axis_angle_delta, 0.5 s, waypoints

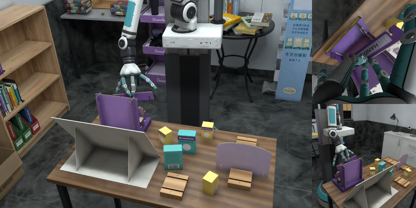R 488 -207 178, 47 16 -87, 88 -19 45, 7, tips 0 2 142, 110 -36 130, 7 14 151, -7 15 151, -112 -36 129. Base. Camera 1863 260 1035, -81 -21 -54, -21 98 -6

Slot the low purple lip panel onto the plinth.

position: -0.2 -3.3 -4.6; rotation: -0.71 -0.08 -0.70 1.8; gripper: 0.0; thumb: 0.0 1.5 -1.2; index: 0.1 0.0 -0.1; middle: -0.3 -1.3 -0.6; ring: 0.3 -1.3 -0.5; little: 0.0 0.0 0.0
base: 0.0 0.0 0.0
